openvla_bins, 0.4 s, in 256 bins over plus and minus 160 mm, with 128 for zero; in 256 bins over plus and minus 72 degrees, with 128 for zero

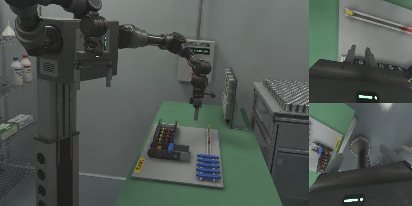R -220 -65 1269, -5 96 26, -81 11 -58, 110. L 238 81 2011, -7 96 26, -13 25 -96, 30. Base. Camera 687, 6 -96 -26

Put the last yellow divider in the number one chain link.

128 128 128 128 128 128 255 185 144 161 128 129 128 69 128 128 128
